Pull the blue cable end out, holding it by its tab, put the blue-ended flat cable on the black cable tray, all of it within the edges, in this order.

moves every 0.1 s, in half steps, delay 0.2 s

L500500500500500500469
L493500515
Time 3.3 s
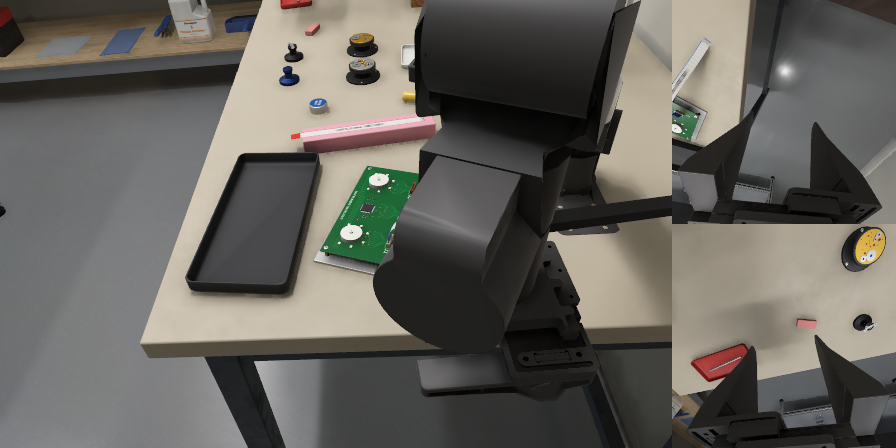C543 R482583535499600499496499400075 L528587302501600500498500400075

L483498535500502497500
L466498565498504496500
L449496592498504493500
L438496609496504492500
L436494618495502491500
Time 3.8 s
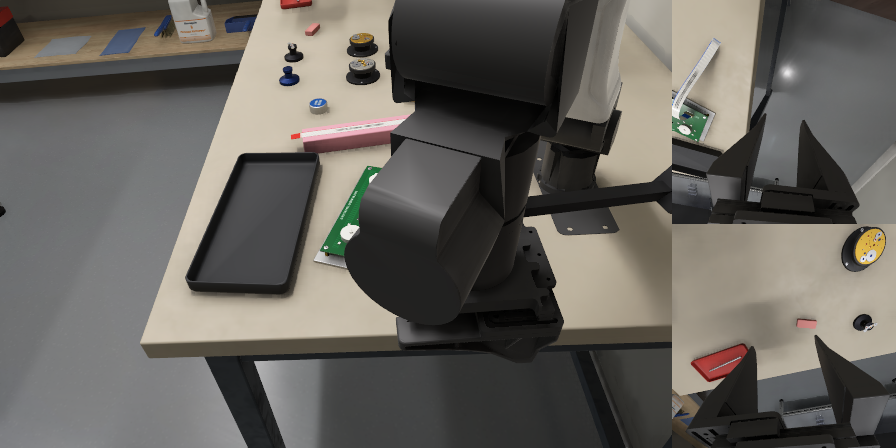C543 R482583535499600499496499400075 L524587310502600500493501400044

L435494620493502489500
L437496624493502487500
L437500624493502484500
L437504627494504482500
L443508626493508477500
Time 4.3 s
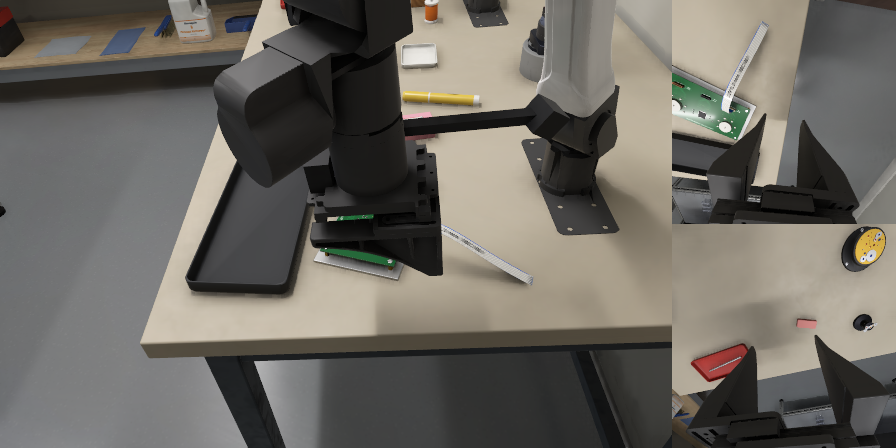C543 R482583535499600499496499400075 L510587333508600498484499401044

L449514621492512471500
L461528600489518466500
L483548569487522462500
L501558537489520463500
L511556512488518470500
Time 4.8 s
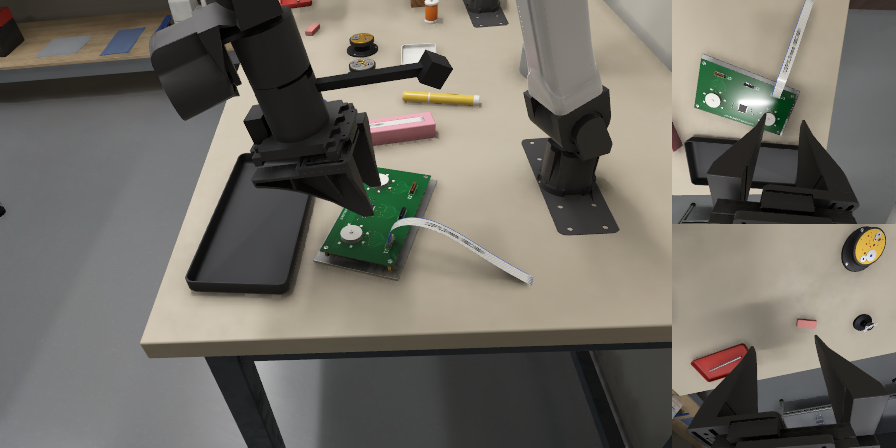C543 R482583535499600499496499400075 L499591355522597493471500404044

L514540498491512480500
L508524493
hold
hold
L497506495
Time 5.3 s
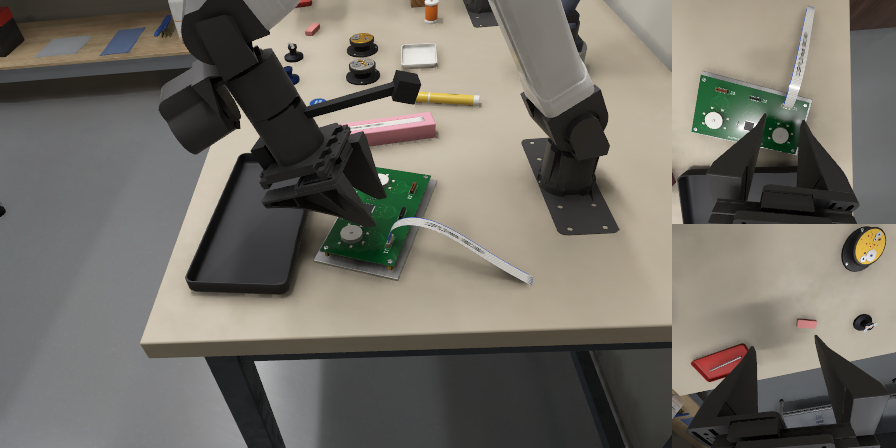C543 R482583535499600499496499400075 L501598357535593487464501407044

L502512494497504500500
L506522492497504500483
L509530489497506500500
L508534486498508503500
L504538485496510505500
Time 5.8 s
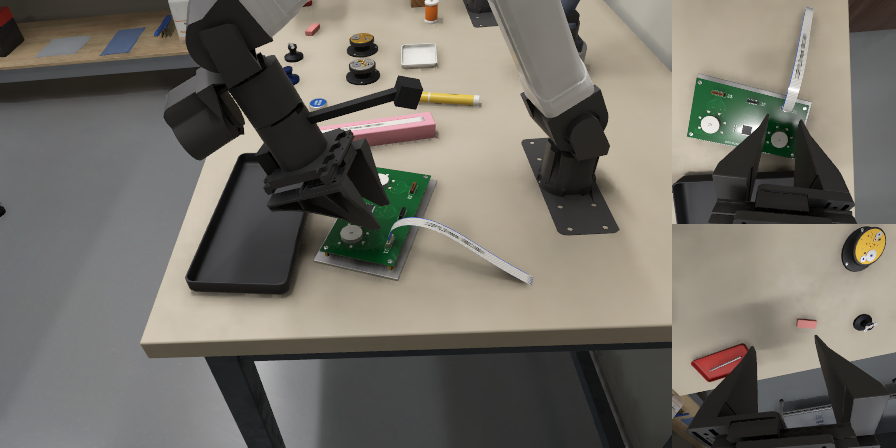C543 R482583535499600499496499400075 L502601357537592486463501407027

L501538486497512507500
L496534486497512507500
L492526488495510509500
L489518491
hold
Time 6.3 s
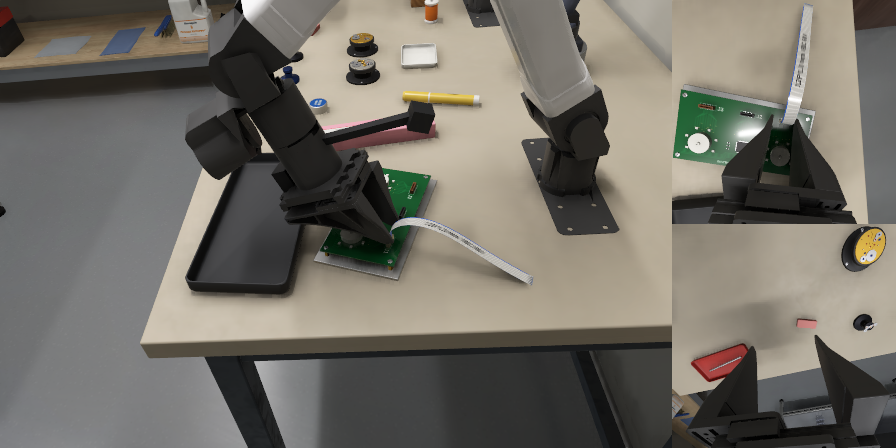C543 R482583535499600499496499400075 L505607356536592484459500409027

hold
L492502494498504503500
hold
L492500494
L489492494
L487484494
L488482496
L495484496
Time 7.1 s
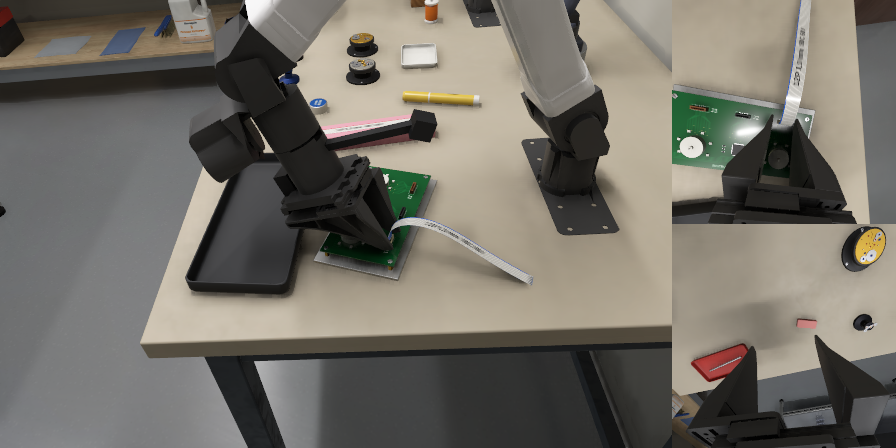C543 R482583535499600499496499400075 L504608355534592483458499409027

hold
hold
L507492501500504497500
L510494503
L512494504500504497483
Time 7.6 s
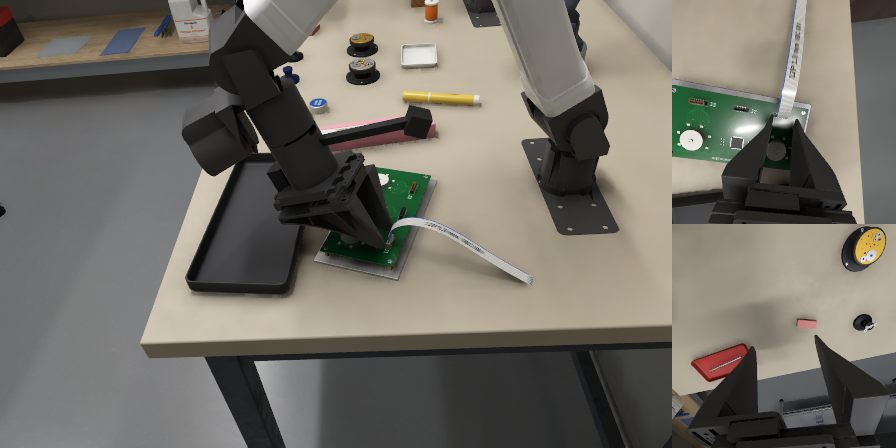C543 R482583535499600499496499400075 L503606355533593482457498410027

hold
hold
hold
hold
L504496498500502497497
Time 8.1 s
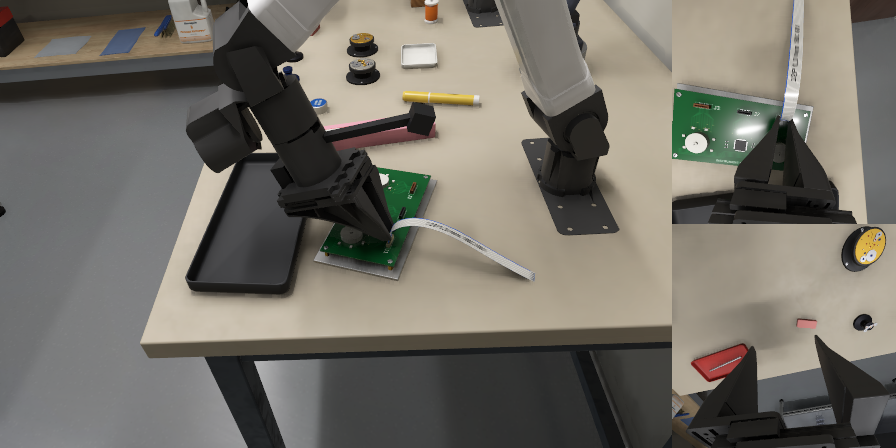C543 R482583535499600499496499400075 L504606356533593482456498410012

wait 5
L507488498
L507482498
L507472498
L508462499500504497500
L507452498500512497500
L507448498501522498500
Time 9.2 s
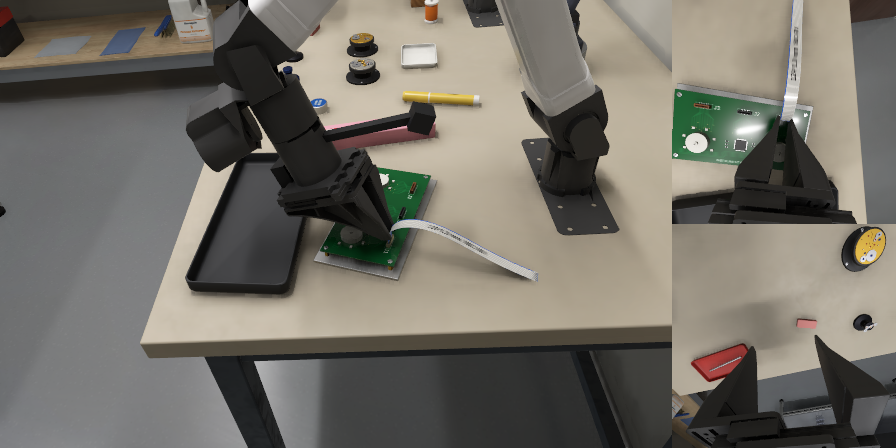C543 R482583535499600499496499400075 L504604356532593482456498410012

L507438498501536498500
L507428495502546497500
L505424497502554497500
L504424495502558497500
L500428497502560497500
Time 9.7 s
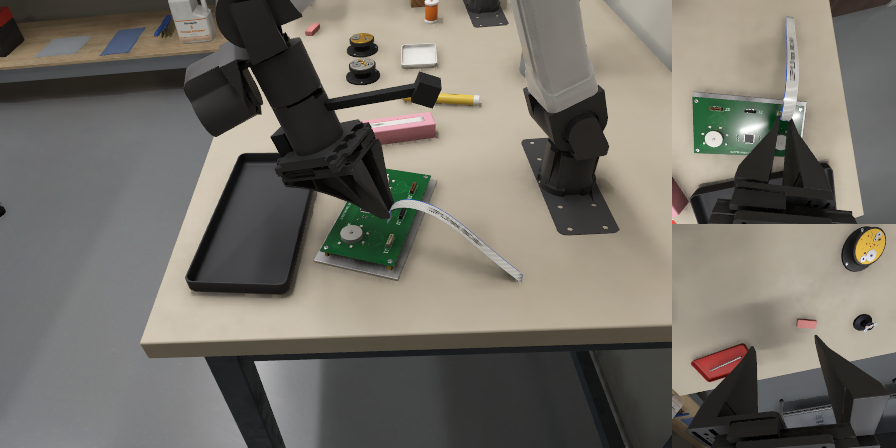C543 R482583535499600499496499400075 L503595356527594479445497417012

L494434498502560497500
L487442500502560497500
L481448505502560497500
L474454510502560497500
L466460517502560497500
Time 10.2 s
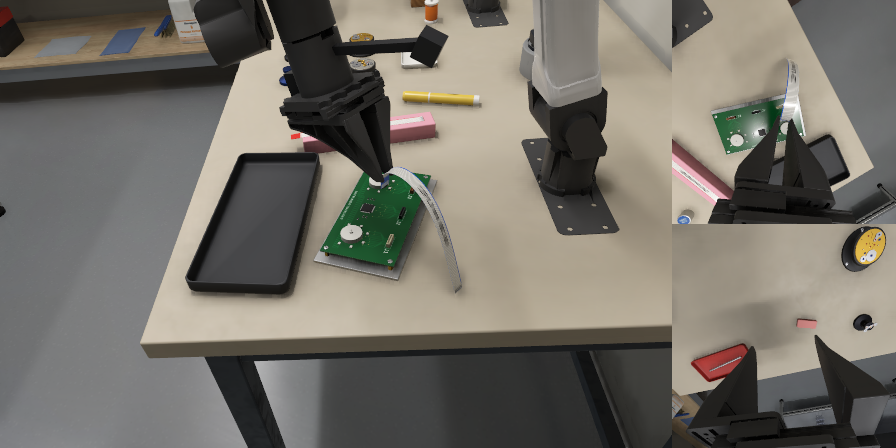C543 R482583535499600499496499400075 L502583357517595473421497439012

L458468523502560497500
L451476530503560500500
L436482538503560500500
L423486546502560501500
L404492556503560502500
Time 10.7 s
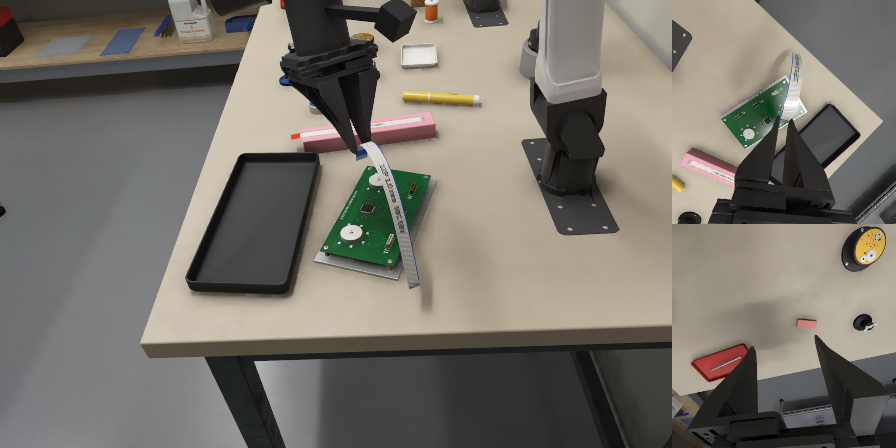C543 R482583535499600499496499400075 L495577362507595471405498468012

L390500563503558502500
L377502571503556502500
L372504574503552502500
L388504567503542502500
L413504554503534502500
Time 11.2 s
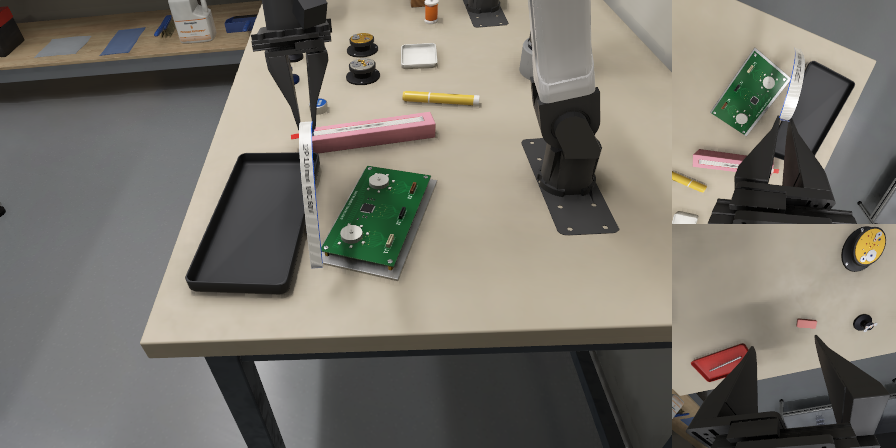C543 R482583535499600499496499400075 L478576373496596471400496501012

L448504536
hold
hold
hold
L500518516509504495500
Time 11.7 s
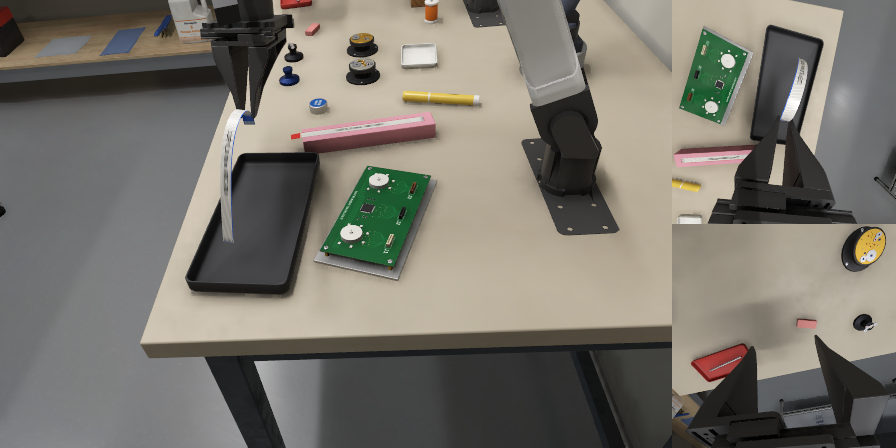C543 R482583535499600499496499400075 L464576381490596474402494518012

L503538531519504492500
L508562550533504491500
L510580564544504489500
L507590572553502488500
L501592575557502489500
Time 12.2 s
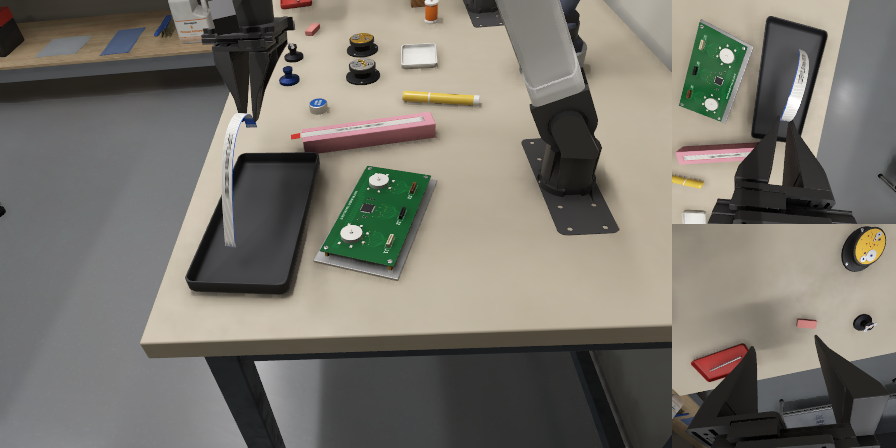C543 R482583535499600499496499400075 L466581384493598480402497518012

L495592570562502490500
L496594563562504490500
L493592556563504492500
L491586549560504492500
L488570541552504496500
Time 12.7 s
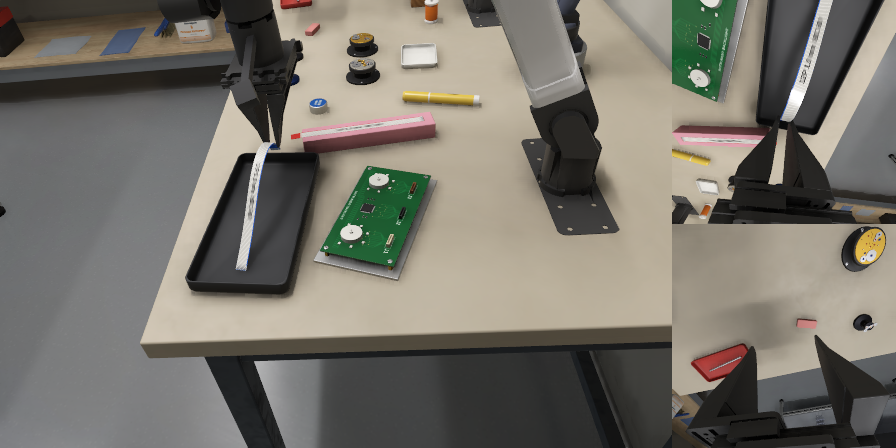C543 R482583535499600499496499400075 L468597393503599510401501516012

L487550533541504500500
L487528526529506502500
L489514520
hold
hold
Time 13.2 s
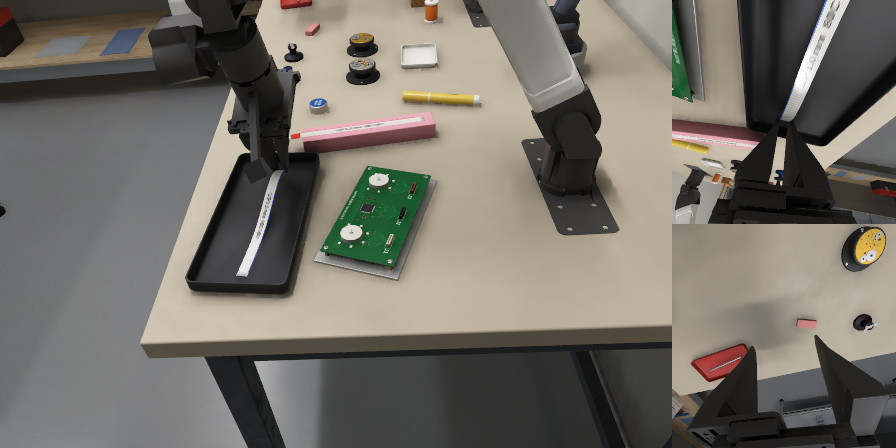C543 R482583535499600499496499400075 L468608397507594533401502517012

L498504506504502501520
hold
L498504503
hold
L498502503
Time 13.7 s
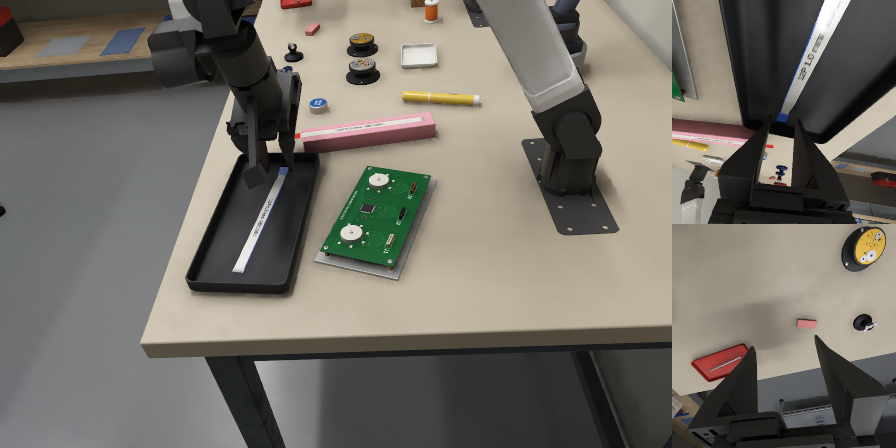C543 R482583535499600499496499400075 L467609398507593536402500518032

L498488503499502502500
L497468500493502502500
L498436499483502505500
L504404495473500504500
L511392493469498503500
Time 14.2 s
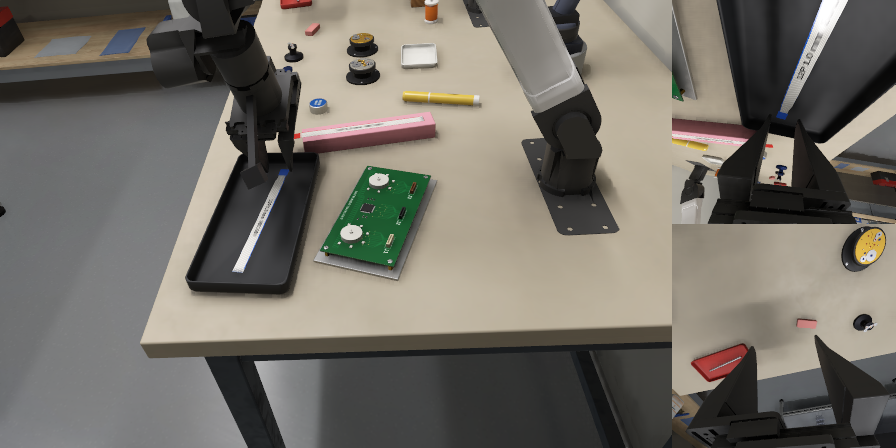C543 R482583535499600499496499400075 L466607399506593536402499519032

L517398488470496499500
L524426483474496494500
hold
L522480485
hold
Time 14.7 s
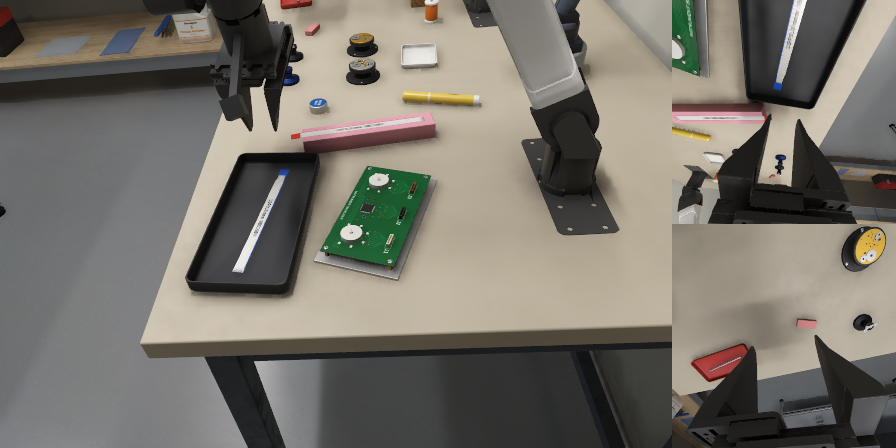C543 R482583535499600499496499400075 L465590400501597523402496520032

hold
hold
hold
hold
hold
